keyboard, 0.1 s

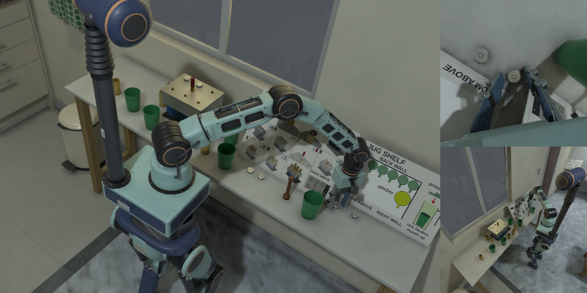R 532 1285 1073, 0 100 0, -97 0 -26, 47. Base. Camera 1308, 4 69 72, 100 -6 0

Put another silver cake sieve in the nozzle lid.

> x40
